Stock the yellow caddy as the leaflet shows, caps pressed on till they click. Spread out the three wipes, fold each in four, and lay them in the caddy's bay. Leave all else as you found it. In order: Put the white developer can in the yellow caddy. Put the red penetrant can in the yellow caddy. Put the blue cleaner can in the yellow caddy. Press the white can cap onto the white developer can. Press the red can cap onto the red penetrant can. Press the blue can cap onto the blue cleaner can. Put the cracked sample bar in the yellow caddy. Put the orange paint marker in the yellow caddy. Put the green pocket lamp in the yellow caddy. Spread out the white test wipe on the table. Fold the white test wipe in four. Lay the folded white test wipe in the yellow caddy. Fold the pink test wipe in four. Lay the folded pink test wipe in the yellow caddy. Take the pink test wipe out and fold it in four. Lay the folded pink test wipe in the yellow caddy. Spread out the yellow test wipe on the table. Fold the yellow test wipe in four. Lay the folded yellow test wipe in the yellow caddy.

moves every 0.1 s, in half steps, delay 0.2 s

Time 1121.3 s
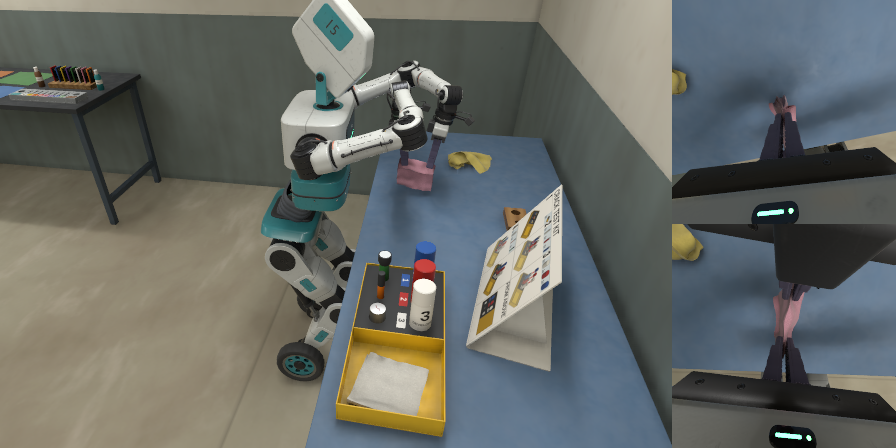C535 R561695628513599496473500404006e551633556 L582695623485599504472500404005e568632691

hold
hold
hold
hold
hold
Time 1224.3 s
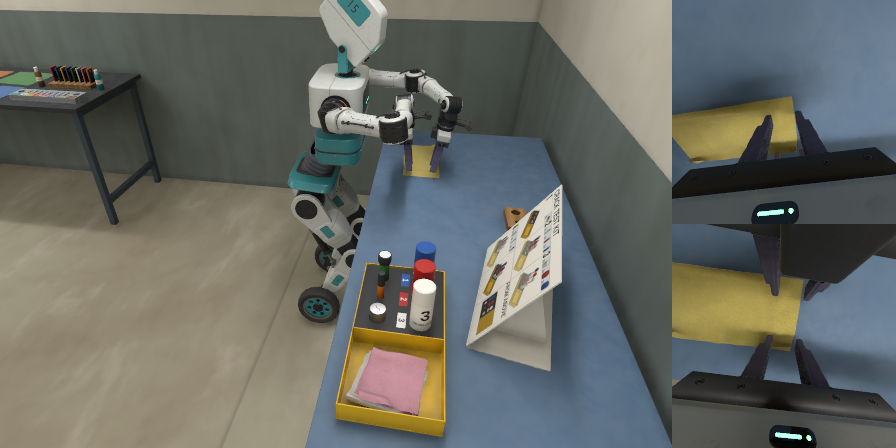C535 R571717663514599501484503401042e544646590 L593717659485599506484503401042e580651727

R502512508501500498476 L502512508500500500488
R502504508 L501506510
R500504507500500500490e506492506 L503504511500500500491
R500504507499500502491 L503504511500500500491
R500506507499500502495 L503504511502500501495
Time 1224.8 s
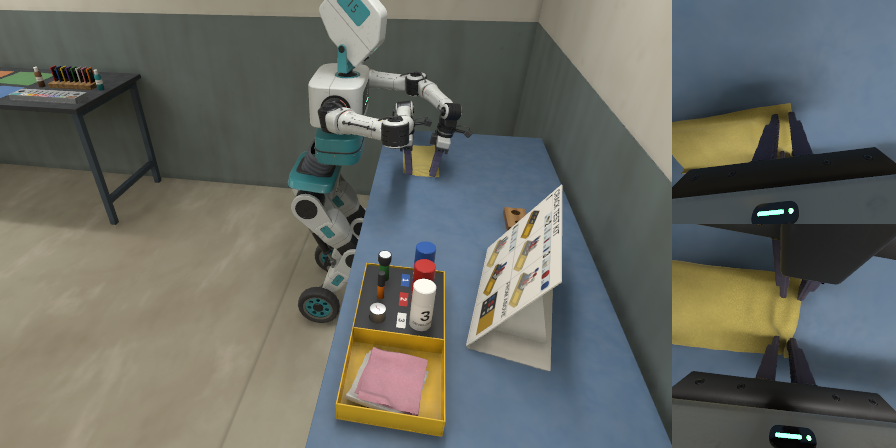C535 R572723665515599501484504401010e546647591 L594723661485599505483503401009e582653729

R500506507 L502504508
R499506506 L502504508
R500506504
hold
hold
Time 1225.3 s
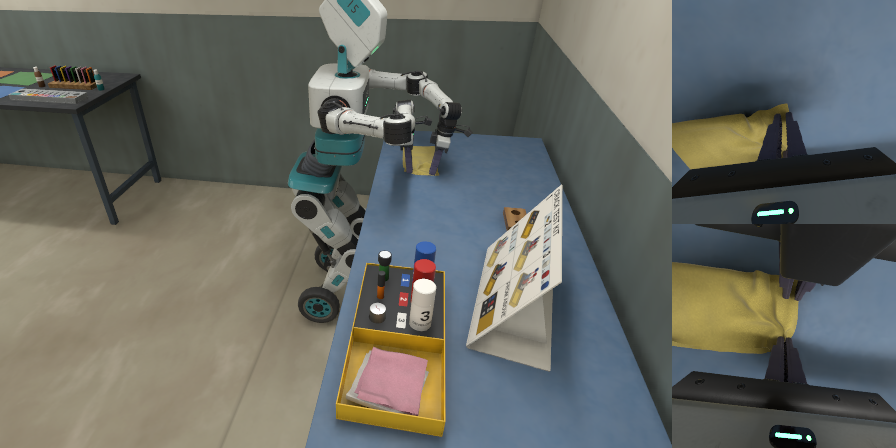C535 R572723667515599501484503401002e548647593 L594723663485599506483503401000e583653731

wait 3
R499502495499500502500 L500504496498498499500
R497498489497500501500 L501502491496500500500
R497498485495500501500 L499502486495500501500
R496500484495500501500 L497502485
R496500484495500501500 L497502485497500501500
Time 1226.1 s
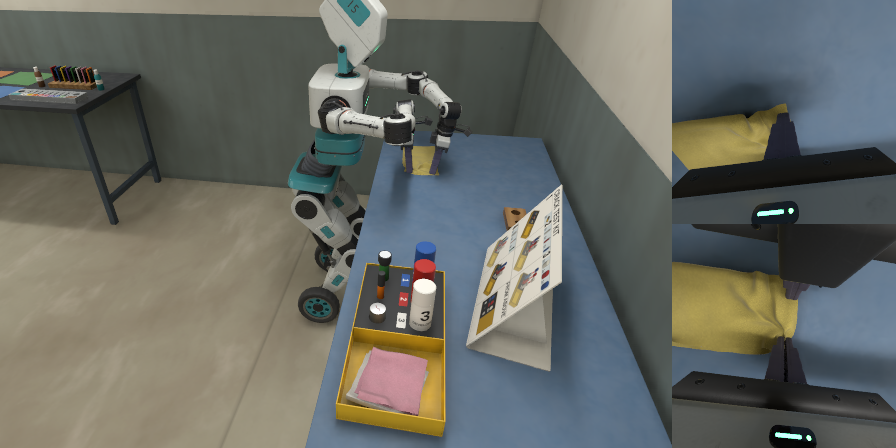C535 R572723665514599500484502401002e547646592 L594723662485599504483501401000e583653731

R497500482 L498502483495500501500
R497500485496500500500 L498502483495500501500
R496500486495500501500 L497502485496500500500
R499500490 L497502489
R500500496500500500510 L500500493497500501512
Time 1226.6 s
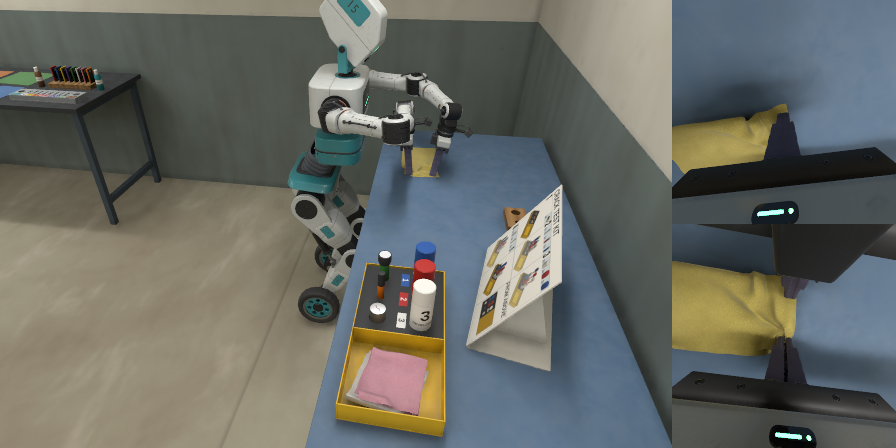C535 R571723661514599495484497401002e546646591 L593723657484599500483498401000e582654729

R499496497 L500496496
R500492500500500500524 L500490500500500500526
R502490501 L499486502
R501492503500500500516 L499488502500500500525
R500490504 L501488505
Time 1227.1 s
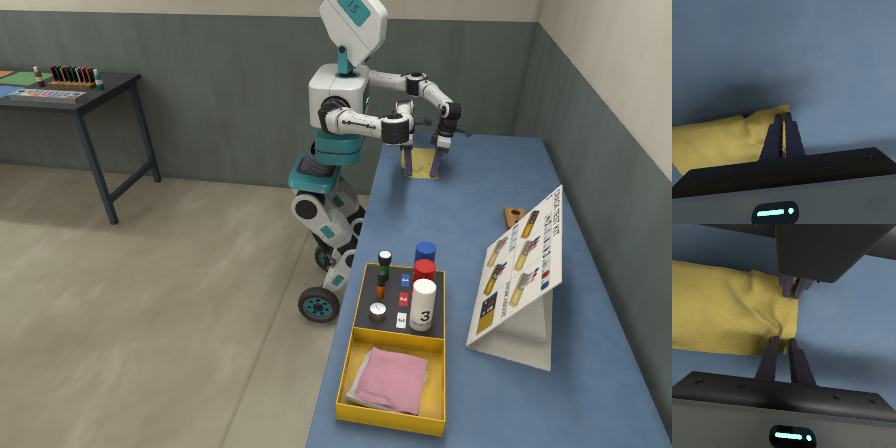C535 R571721660513599495484497401026e545645591 L593721656484599499483496401025e582653729

R500484507 L502484508
R503478511 L501478510
R503476511 L501476510
R500484507 L501486505
L501496503
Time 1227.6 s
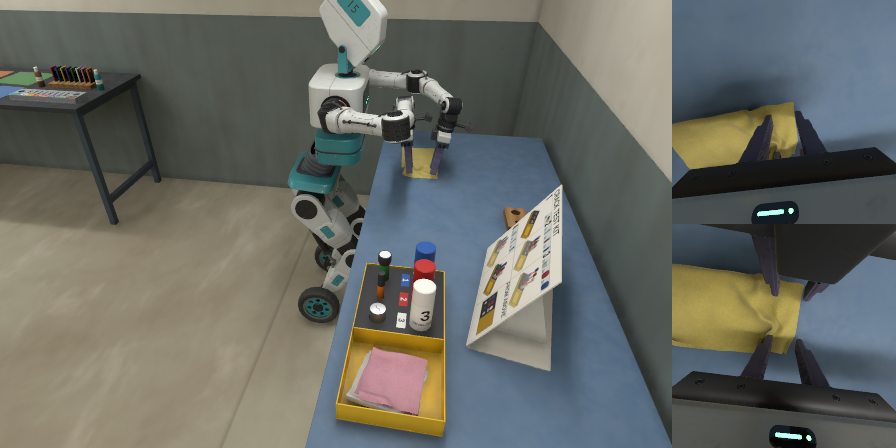C535 R571717662513599495484497401042e546643592 L593717658484599499483496401042e583650731

L500500500
hold
R502500501500500500467 L500500500500500500467
R501500505497500501500 L500500507
R501500514 L501500514497500501500
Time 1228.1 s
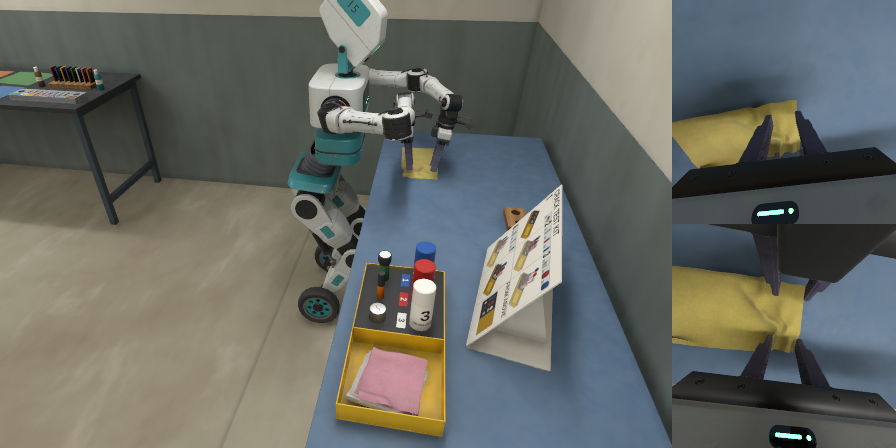C535 R571716662513599495484497401042e547642593 L593716659484599499483496401042e583650731

R501500522496502500500 L504500521495500501500
R502500524495502501500 L505502524495500501500
R502500524495500501500 L502502524495498501500
R502500524495500501500 L502500524495498501500
R502500524495500501500 L504498525495500501500
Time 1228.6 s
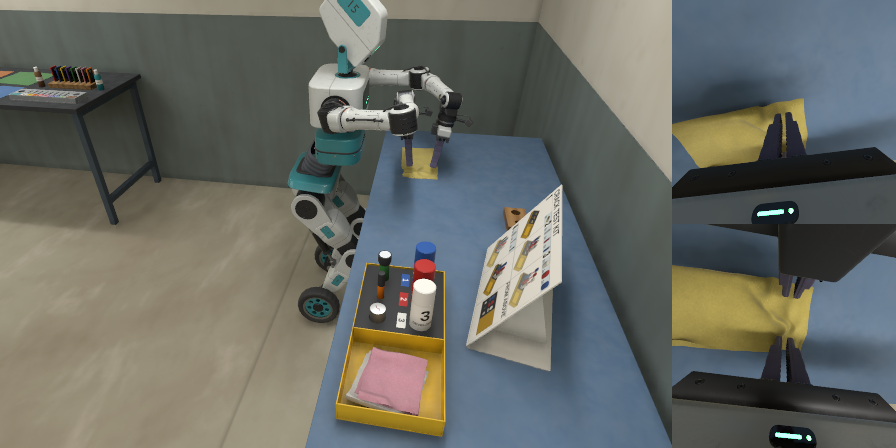C535 R571716668512599490483492402009e553641601 L594716664484599495484492402007e587650741

R503500527496500500500 L504500525495500501500
R504500525496500500500 L502500524496500500500
R502500524495500501500 L502500524496500500500
R502500524495500501500 L502500524495500501500
R502500524496500500500 L503500527495500501500
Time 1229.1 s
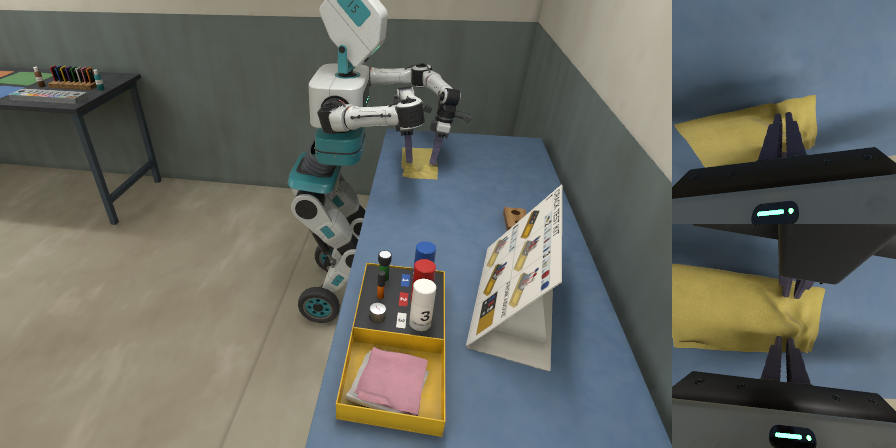C535 R572716675511598485483487402009e560639611 L595715671484598490484487402007e590651751

R502500524496502500500e515488541 L504500525493498500500
R501500526495500501500 L502500524493498500500
R503500527495500501500 L504500525495500501500
R502500524495500501500 L505500524
R502504517496500500500 L502502520497500501500
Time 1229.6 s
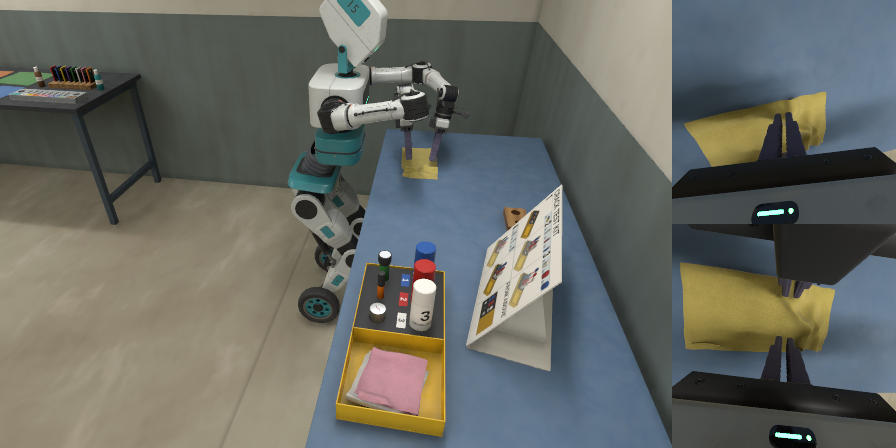C535 R573716682511597480483481403009e564637622 L596715678483597483485481403007e592652763

R502508513 L499506513497500501500
R500512507 L500512507
R501514503500500500500 L499516502
R500514500 L500516500500500500500
R500516500 L500516500
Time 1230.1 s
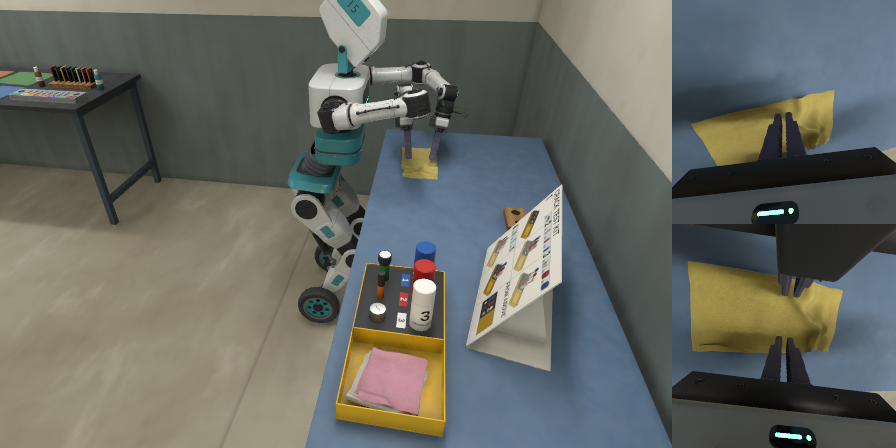C535 R573718685510597477483479404009e566638627 L596718681483597482485479403007e592654767

R500516500 L500516500
R500514500 L500516500
R500512500 L500512500
R500510500500500500509 L500510500500500500510
R500506500
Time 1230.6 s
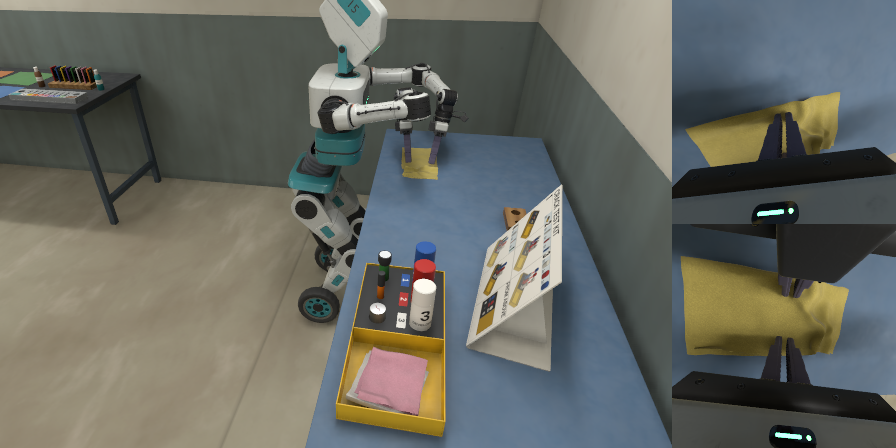C535 R573722685511597477483479404009e567641627 L596722681483597482485479403007e592656767

R499504497502500501518 L501502498500500500520
R499504495507500500500 L501502494508500498500
R498504492514500499525 L500506493515500497515
R498508487515500497500 L497506489514500499500
R498508487510498499510 L499506490510502499510
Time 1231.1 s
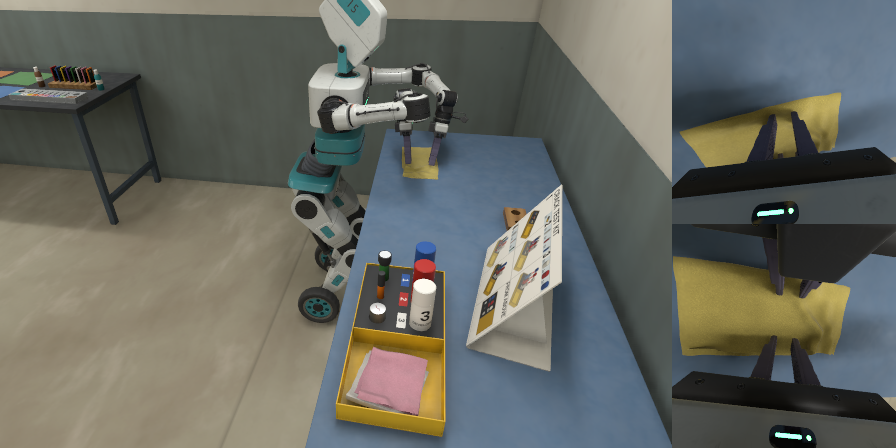C535 R573722684511598483483485403037e565641622 L596722680484598487485484402036e592655762

R498506487505498499500 L497504489508502498500
R497506489504500500509 L499504490505500499509
R496506486504500500500 L500504488504500500500
R498506487502500501509 L500504488503500499509
R497504485500500500500 L498504487503500499500
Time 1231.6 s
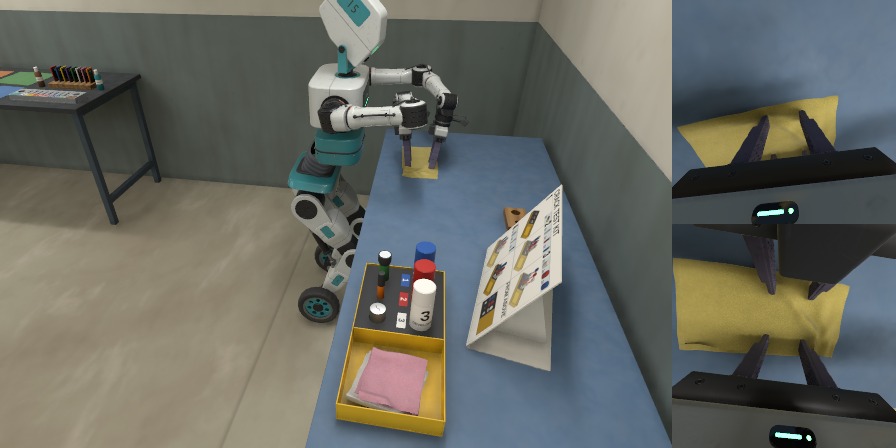C535 R572722681513599491483493402056e562643613 L595722677485599495484492402056e591653754

R496504486500500500509 L499504490503500499510
R496504486502500501500 L497502489
R498504487500500500510 L497502489500500500509
R498504487500500500500 L498502487
R498504487500500500509 L500504488502500501509
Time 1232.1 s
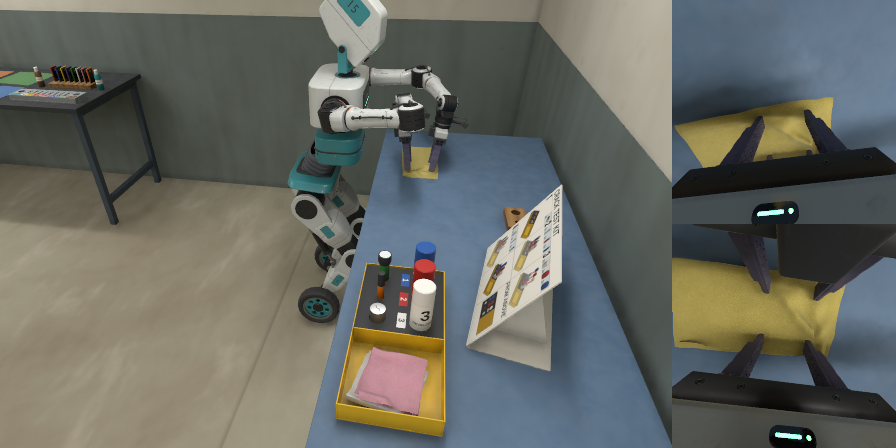C535 R572722678513599493483496402084e560643609 L595722674486599497484495401084e590653750

R497504485 L500502488
R498504487499500502510 L499502490500500500510
R498504487 L497502489
R498504487499500502509 L498502487500500500509
R496504486 L498502487
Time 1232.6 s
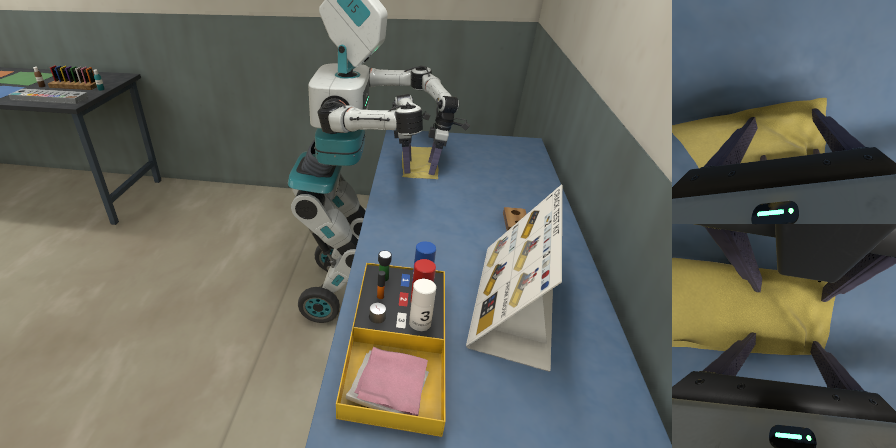C535 R571722675513599495483497401103e557644605 L594722671485599498484496401103e589653746

R498504487498500499510 L499502490500500500510
R498502487 L499502490
R496502486 L500502488
R496504486 L498502487
R498502487499500502500 L497500489500502500500
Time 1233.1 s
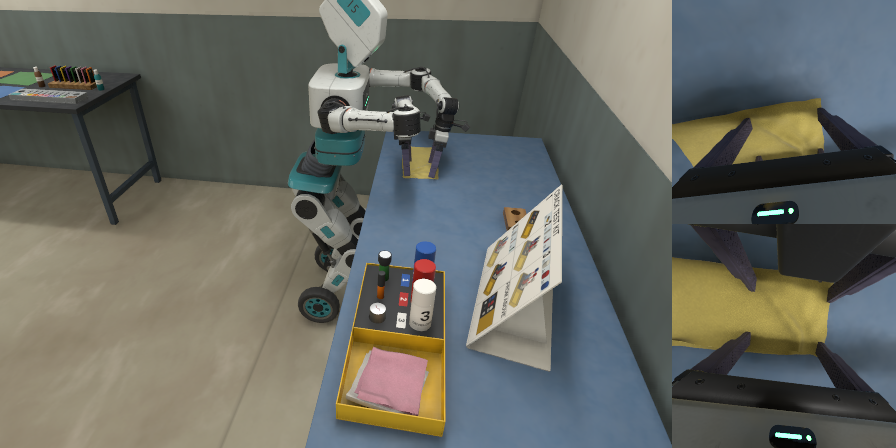C535 R571722672514599495483498401122e555644602 L594723668486599499484497401122e588653742

R499494490 L500492493
R500482496 L499480497
R500466500 L500466500
R500458500 L500458500
R500470500 L500472500
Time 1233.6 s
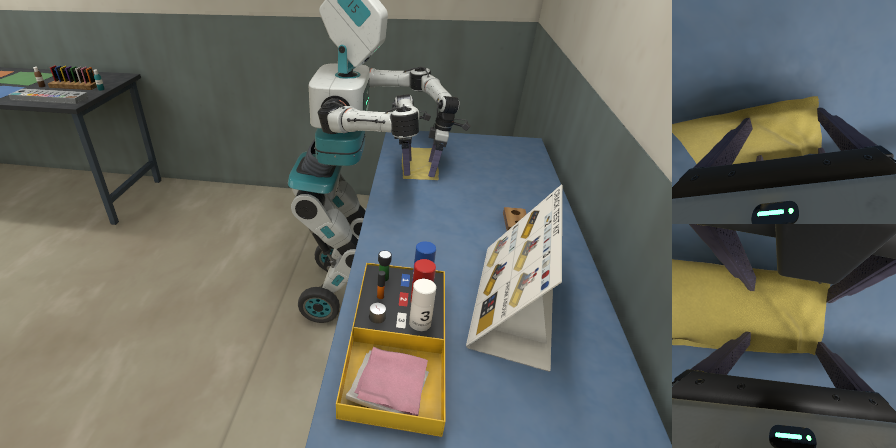C535 R570719671513599495483497401122e553642600 L594718667486599499483497401122e587651741

hold
L500500500
hold
B500500499
B500500489
B500500473
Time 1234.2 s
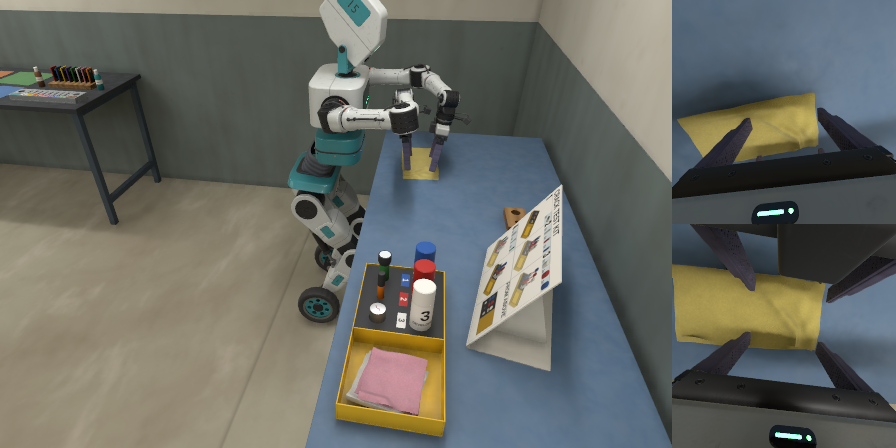C535 R570715671513599495483497401122e553640600 L593715667486599499483497401122e587649740

R499500497 L499500497 B500500460
B500500460
B500500471
hold
L502500504
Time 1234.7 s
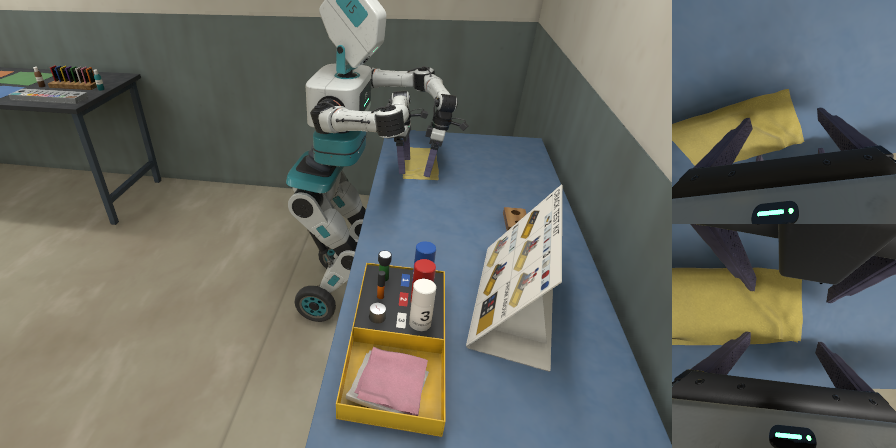C535 R565715661512599493471497404122e539640593 L587715654486599501472497404122e590649728

hold
hold
R500500500
hold
hold
R505502496500496500460 L504502500502496501460
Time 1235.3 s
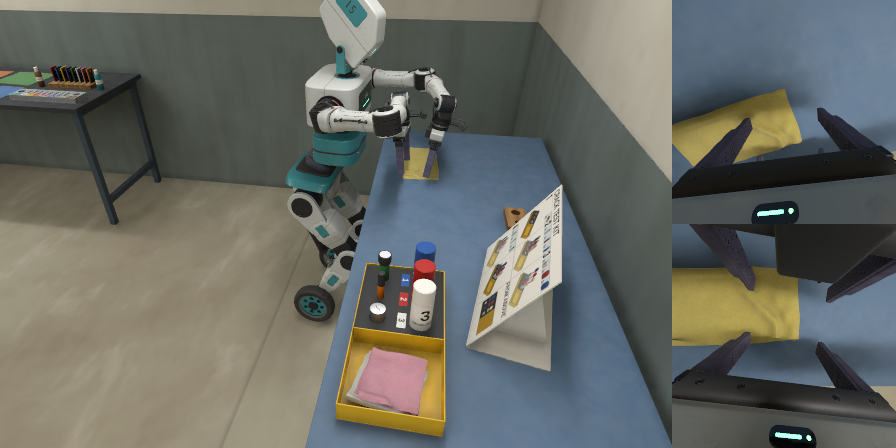C535 R565715661512599493471497404122e539640593 L588715655486599501472497404122e590649729

R508502491503490499460 L508502498503492499460
R512504488503488499460 L511504497503488499460
R513504486503486499500 L513504498504486500500
R515506486504484498460 L515506497504484500460
R515506486505484499460 L515506497504484500460
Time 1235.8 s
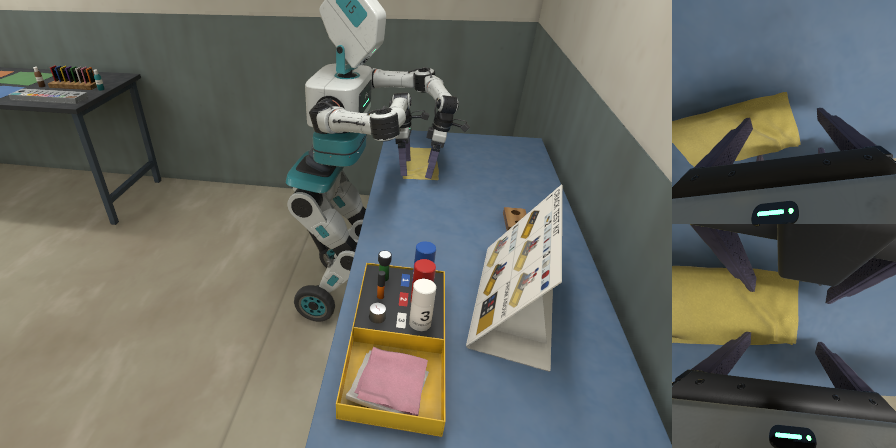C535 R567715659513599496480499402099e536642590 L590715655485599503480499402099e589649727

R510508487503488499461 L511508497503488499461
R507510492503492499500 L508512498503492499500
R504516498503496499500 L504516500
R503518499 L502518501502498501500
R500516500503500499500 L500516500
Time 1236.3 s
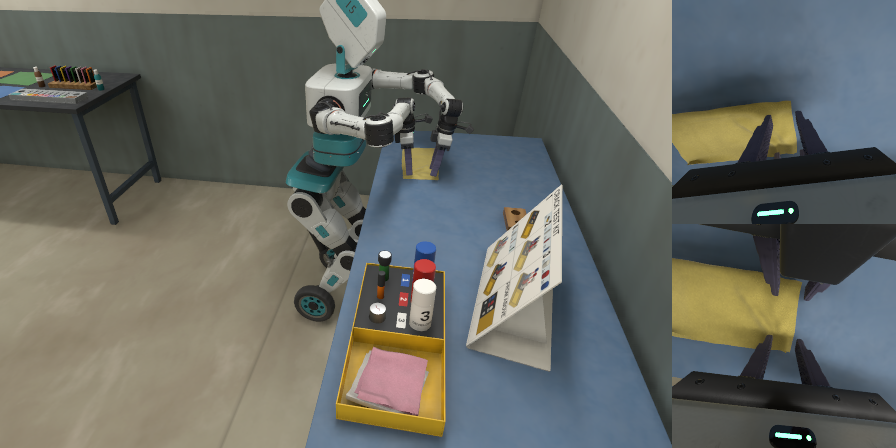C535 R570718656514599501490502401043e532646586 L593718654485599504490503401043e588651725

R500512500 L500512500501500498500
R500512500 L500512500
R499514502 L500512500
R500512500 L500512500
R500510500 L500510500
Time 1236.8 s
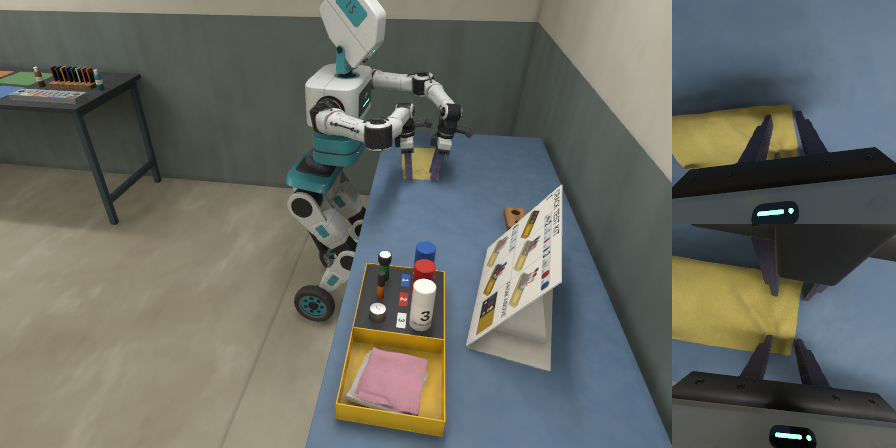C535 R570722656514599502490504401043e532648586 L593722654485599505490503401043e588653724

hold
hold
R500504504500500500492 L501504503502500501492
R500506507500500500484 L500504507502500501484
R501506510 L501504510
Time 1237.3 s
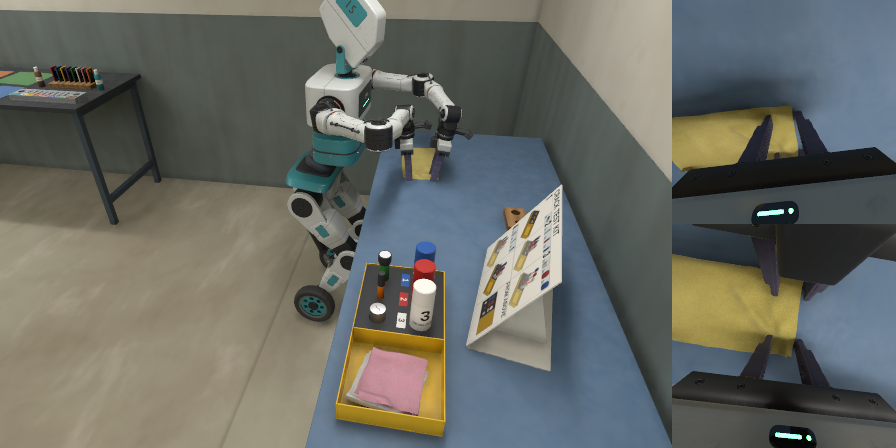C535 R570723656515599502490503401043e532649586 L593723654485599505490503401043e588653724

R502506513502500501476 L502504513500500500476
R501506510 L504504514
R500506507499500502490 L501504510502500501490
R501506510499500502490 L503504511502500501490
R501506510500500500494 L503504511500500500495
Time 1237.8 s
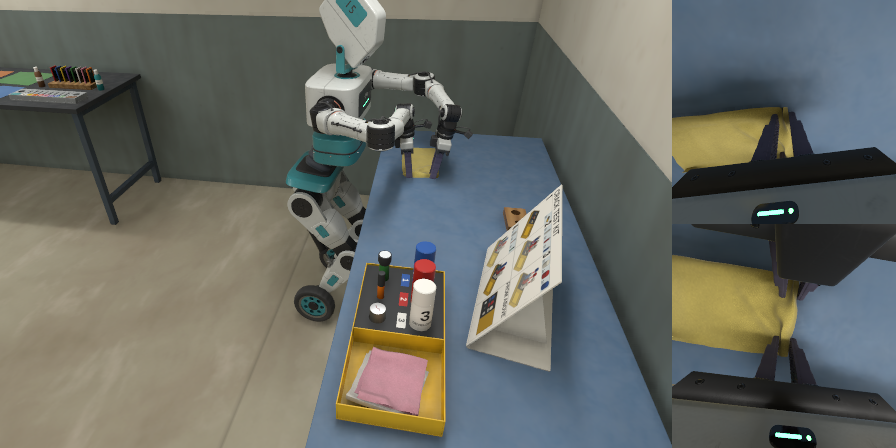C535 R571723659514599502490504401012e534648588 L593723657485599505490503401010e589653727

R499506509500500500494 L504504509500500500495
R500506507500500500494 L503504506
L501504505
hold
hold
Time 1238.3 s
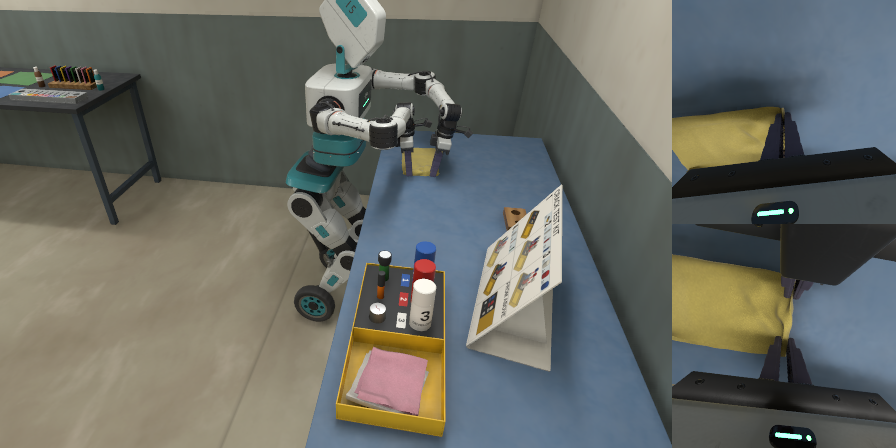C535 R571723661515599502490503401011e536648589 L593723658485599505490503401004e590653729

hold
R499502502 L501500503
R501496503 L501496503
R500488504499500502500 L501486505499500502500
R500478507497500501500 L500478507497500501500
R501472510 L501472510497500501500
R501470514497500501500 L502470513
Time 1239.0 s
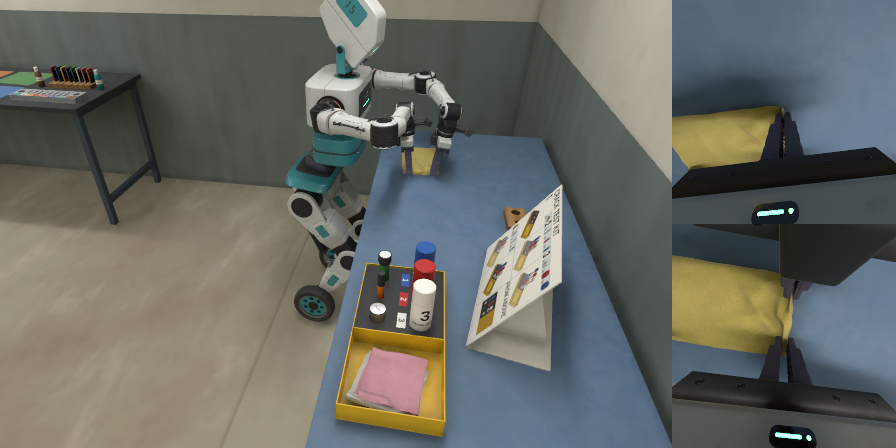C535 R571721662514599501490503401011e537647590 L594721660485599504490503401003e591651731

R503470518497502501500 L503468518497500501500
R504468521e515472522 L502468520
R502468520 L502470520
R501474519499500502500 L502474517499502502500
R502484513 L502482513
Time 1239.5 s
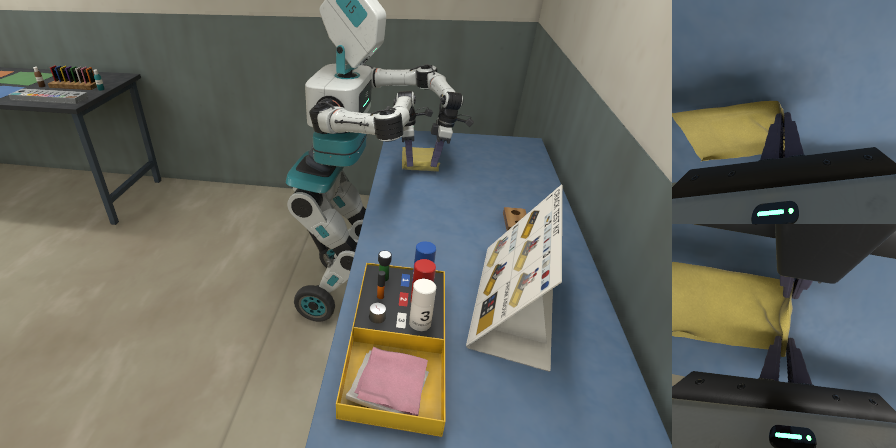C535 R572713666514599499489501401011e541641595 L594713664485599502490501401003e593647737

R502490508 L502490508
L501496503
hold
hold
R499500502498500499500
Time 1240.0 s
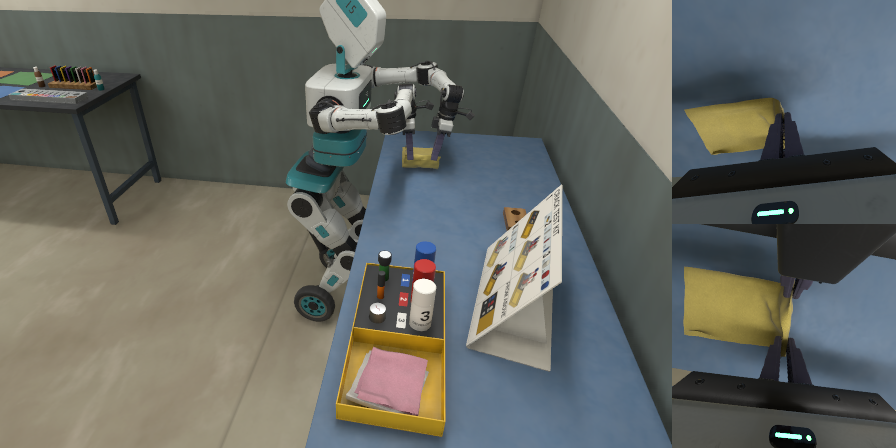C535 R572709669513599499489500401011e542639597 L594709666484599502489500401003e594646739

Re507520500
R500500500e511546497
Re511554497
Re510550499
R501500503e510538503 L500498504
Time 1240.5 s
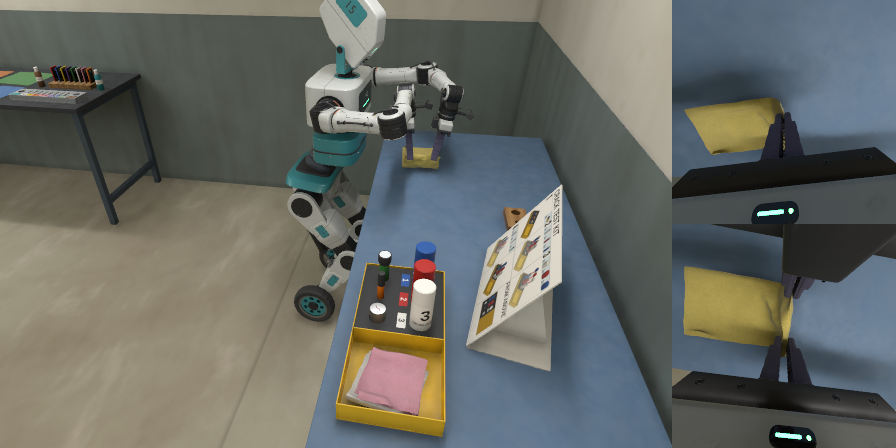C535 R572709669514599498489500401011e544647597 L594709666484599502489500401003e594646739

R501496510e512516512 L501494510
R502490520e517502519 L502488520498500499500
R502482532497502501500e525486533 L503482530
R505476540 L505478540497500501500
R505474542497500501500 L504474544496502502500
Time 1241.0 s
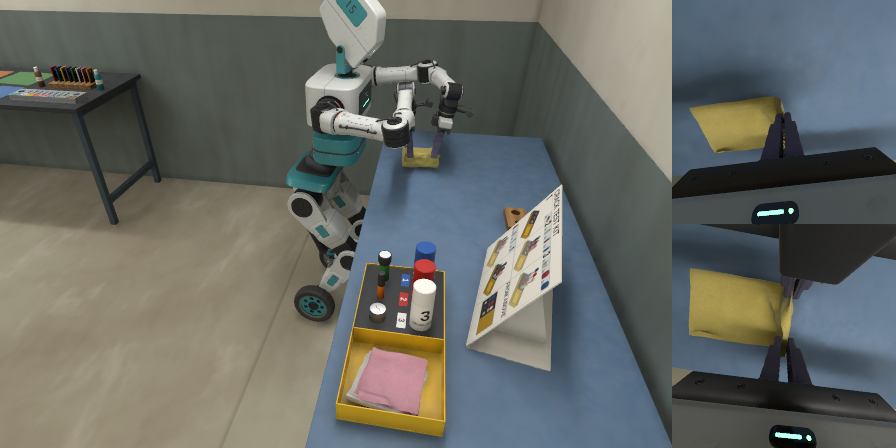C535 R572707673513599497489499401011e548650602 L595707670485599501489499401003e595644744

R504472544497500501500 L504472544
R505472547496500500500e531490555 L504472544497500501500
R505476547 L506476545497500501500
R506484545497502501500 L506482545496500502500
R505494542497502501500 L504492544496502502500
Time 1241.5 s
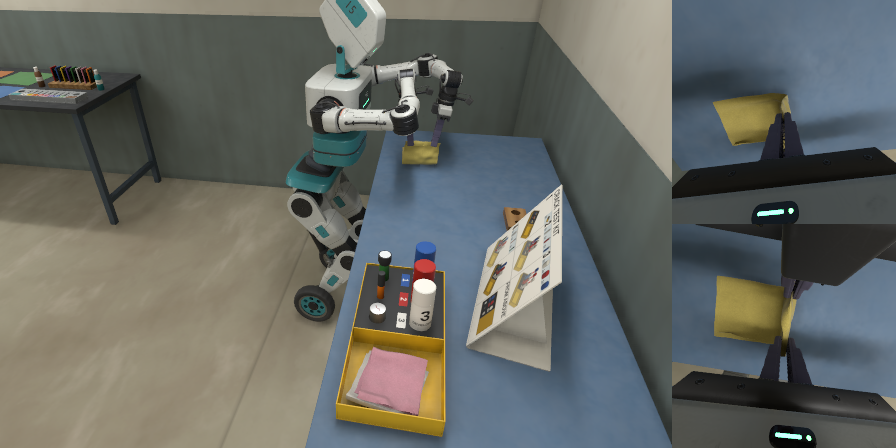C535 R573699685513599494489496401011e556646616 L596700683484599498488496401003e597642758

R505506542496500500500 L504506544497502501500
R505514542496500500500 L504516541497500501500
R505520542 L505520540497500501500
R505522540497500501500 L505522540496500502500
R505522540496500500500 L505522540496500502500
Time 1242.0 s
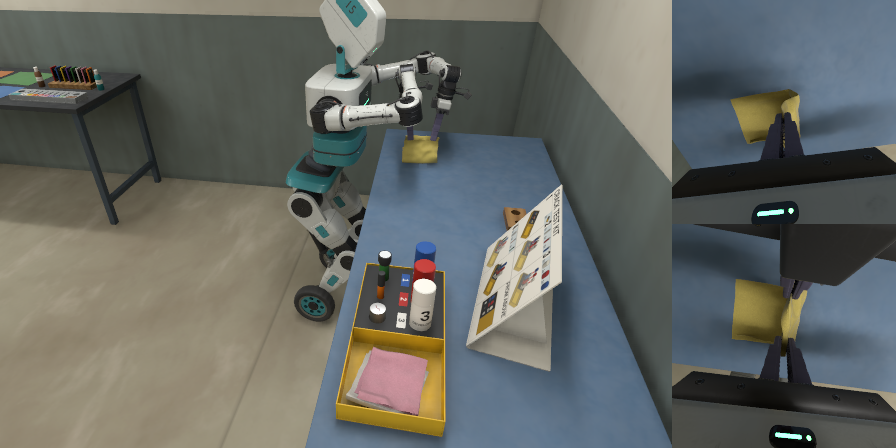C535 R575701697512599490488492401011e561644630 L597701694483598494488492401003e597644772

R505522540496500500500 L505522540496502500500
R503524539 L504524537496502500500
R503524534497500501500 L504524533497500501500
R504524528 L504522528497500501500
R504524525498500499500 L502524524497500501500
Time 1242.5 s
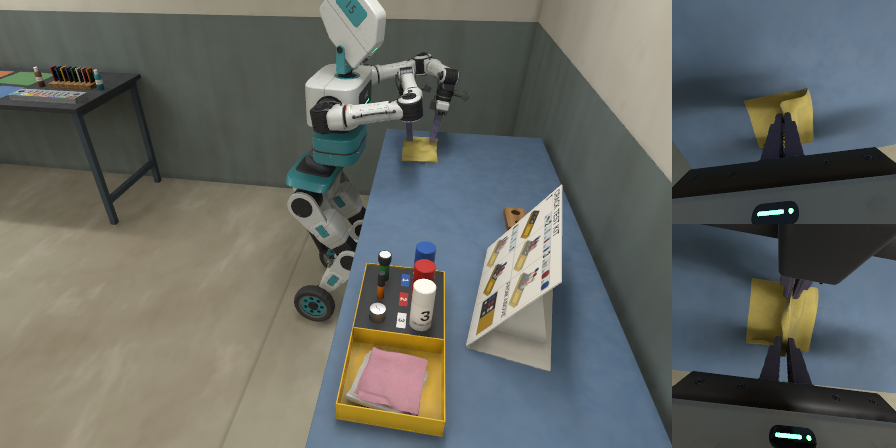C535 R576708708511598486488487402011e563646642 L599708705483598490487488402003e595649785

R503524523496502500500 L501524522497500501500
R501524522 L504524521497502501500
R502524520497500501500 L504524521497502501500
R503522518498500499500 L501524519496500500500
R501520519498500499500 L501522519
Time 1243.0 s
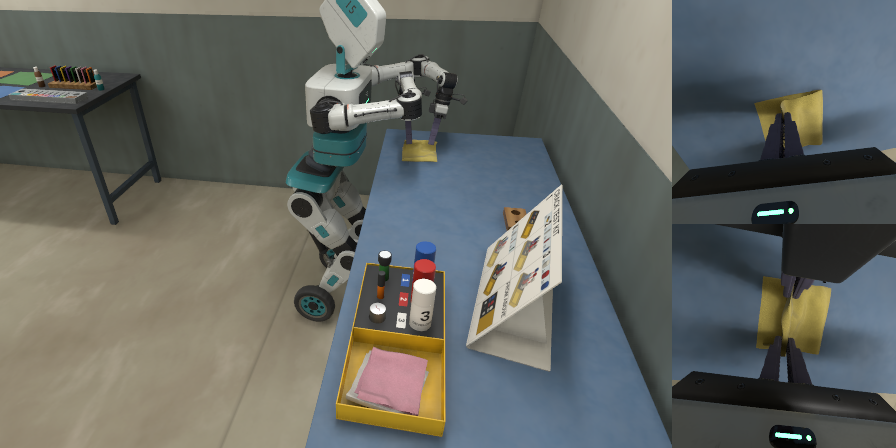C535 R577714714511598483487484402011e564649651 L599714711482598488486485402003e593653792

R501516514 L501516514497500501500
R501510510e501518510 L502510508
R501506505500500500500e501518510
hold
L500500500
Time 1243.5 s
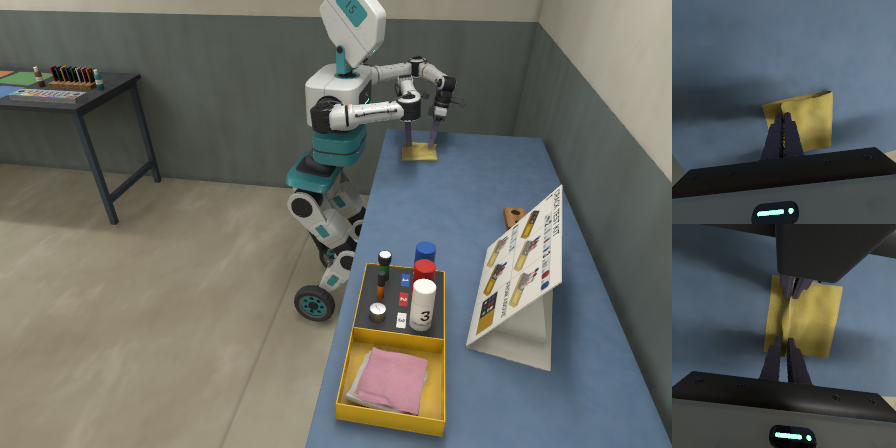C535 R577718718511598482487483402011e564652655 L600718714482597485487483402003e592656796

hold
hold
R500502500500500500510 L500502500502500501512
R500502500503500499517e500488493 L499504502503500499525
R500502500504500500500 L501502503505500499500
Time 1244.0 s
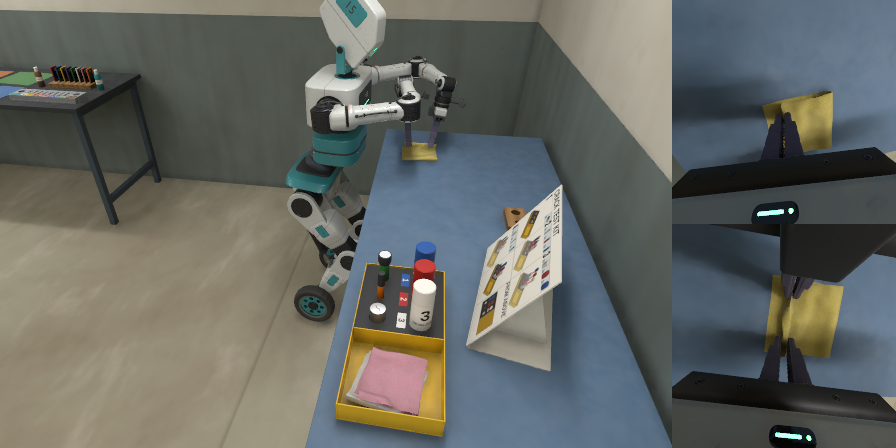C535 R577718718511598482487483402011e564652655 L600718714482597485487483402003e592656796

R501500503505500499525 L501500503505500499533
R500500507507500500500 L501500505505500499500
R502498513510500499500 L503498511508500498500
R501496514510500499500 L504494514511500497500
R502492513513500498500 L504492514513500498500
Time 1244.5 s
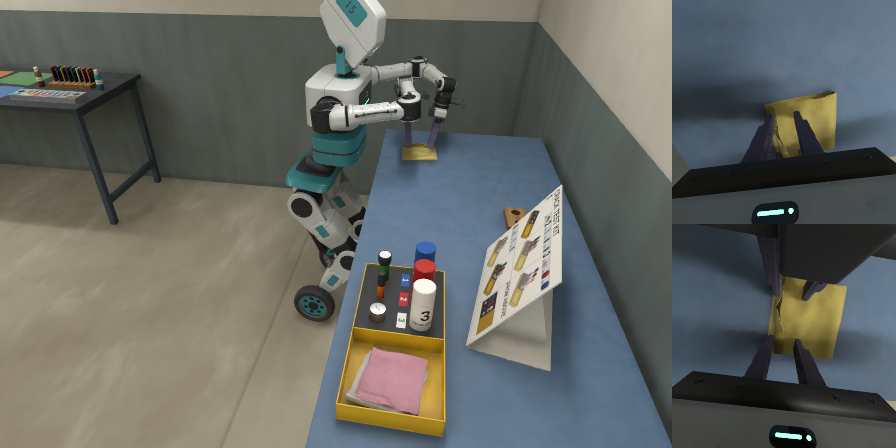C535 R577718719512598487487488402036e564651653 L600719715483598490487488402036e592655795

R502486508513500498500 L501486510512500500500
R503478499510500499496 L500478500510500499496
R499470486508500498500 L497470485508500498500
R494466471508500498490 L494466471510500499490
R493470461510500499500 L491470460510500499500
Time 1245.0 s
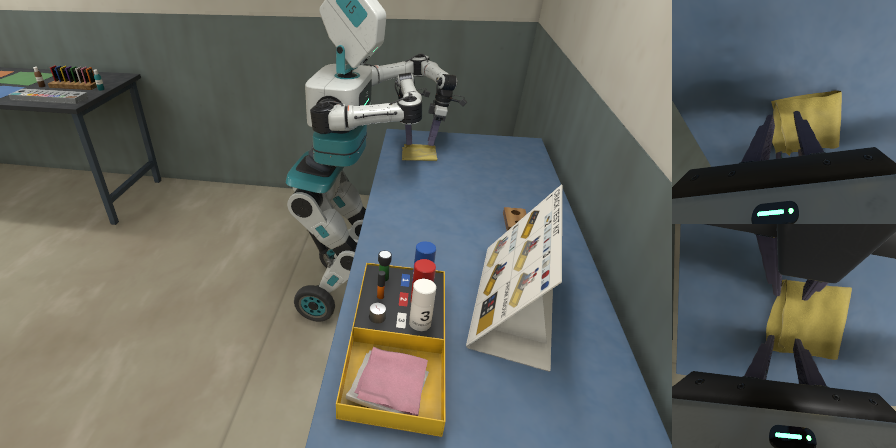C535 R578713720514599498487499401036e564651646 L600713716484599501487499401036e594651789

R494480459507500500500 L492480458508500498500
R495490474504500500500 L496490475e505484468
hold
L500500500500500500500
hold
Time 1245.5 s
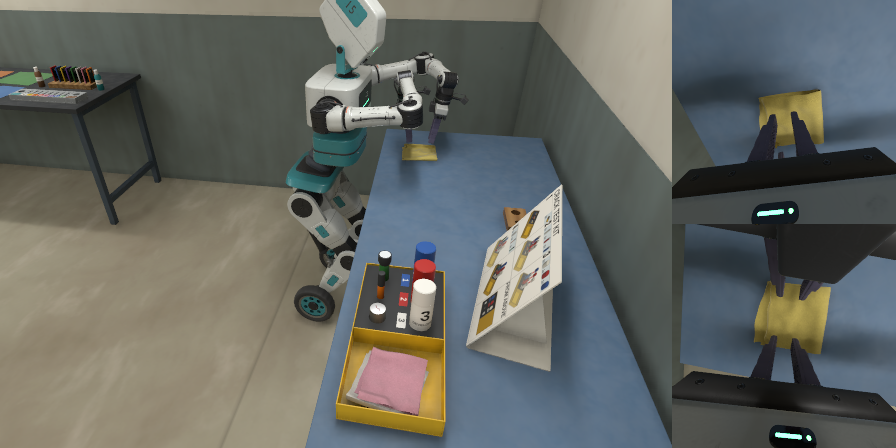C535 R576709712515599504487506401026e563650635 L599709709486599507487505401026e596646778

hold
hold
hold
R501506498505500499483 L501506498505500499482
R499512497510500499500 L500512496511502497500
R497516494514500499500 L500516493515502497500
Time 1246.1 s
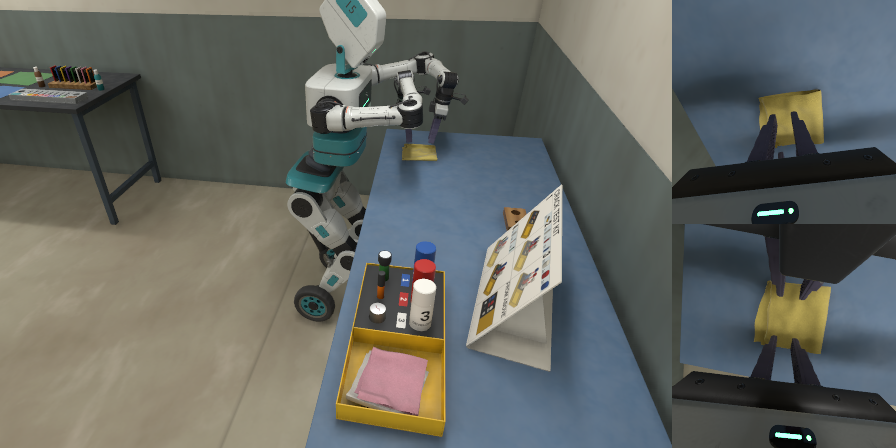C535 R576709712515599504487506401026e563650634 L599709709486599508487506401026e597646777

R497518494518498497500 L499518495518502497500
R495520493520498498500 L500520493518502497500
R497518494520498498500 L500520493518502497500
R499518495515498497500 L499518495515502497500
R499518495512500500500 L500516496511502497500e498490468
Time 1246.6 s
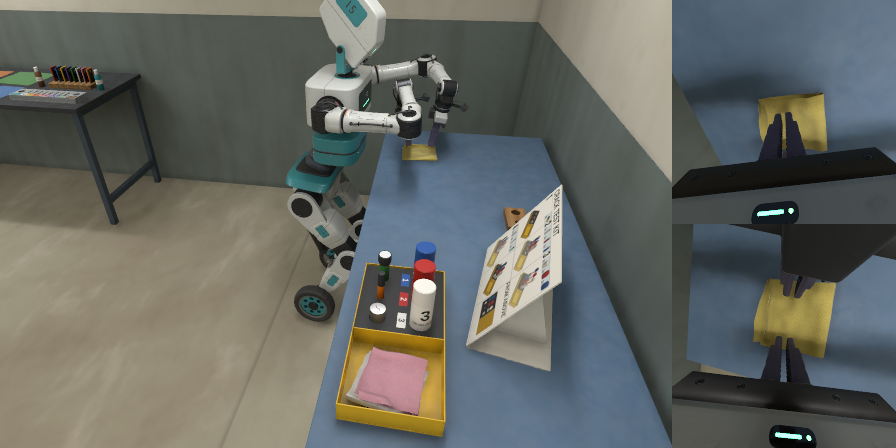C535 R575714710517597519488522403009e560658621 L599714707488597523485522404007e598646765

R499516497507500500500 L501516498506500497500e497484482
R498514499 L500514500e498490492
R499514502 L500514500e499496497
R500514500 L500514500e501504503
R500514500 L501514498
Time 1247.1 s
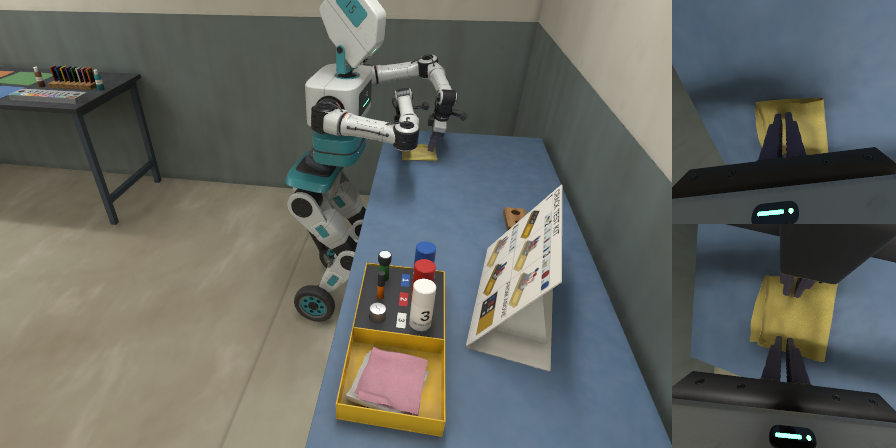C535 R575718709518595527489529405009e558663617 L599718706491595531485529406007e597644760

R500514500 L500514500
R500512500 L500512500
R500508500500500500507 L500508500500500500509
R500504500 L500504500
R500504500497500501515 L500502500497500501516
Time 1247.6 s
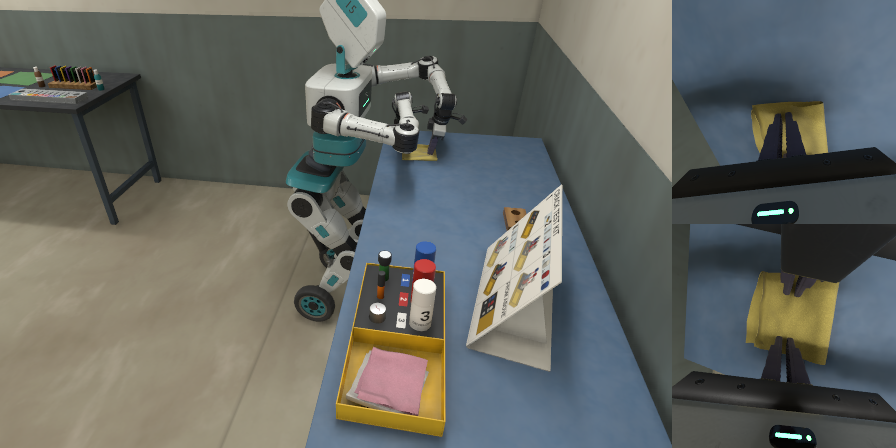C535 R575721710518595527489529405008e557664617 L599722706491595531485529405007e598646760

R501504503490500501500 L500502504490500501500
R500508504482502503508 L500502507483498502524
R500506507482502503500 L502504508482498503500
R500506507485502503508 L502504508486500504508
R501506510489500503500 L501504510490500501500
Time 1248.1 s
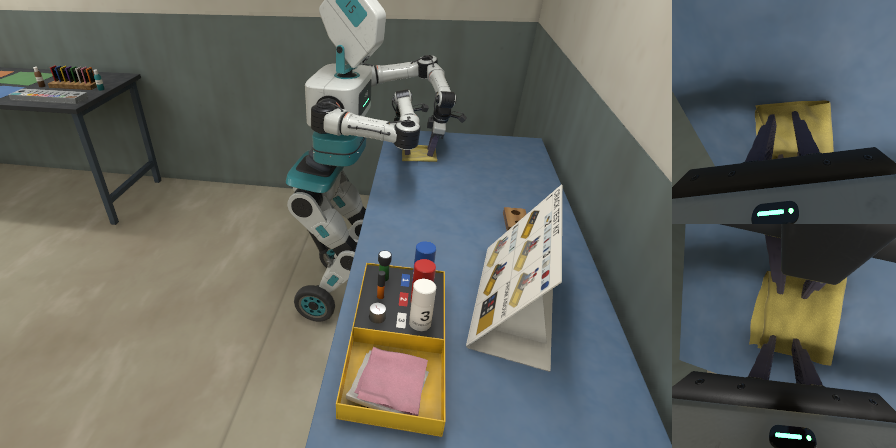C535 R575721711517597518488521403031e561661624 L599722707490597522486520403031e598647768

R502506508492500502508 L501504510492500502507
R502504508495500501500 L501502510495500501500
R500504507496500500508 L502502508495500501508
R501504510496500500500 L501502510
R501504510496502500507 L501502510497498501507
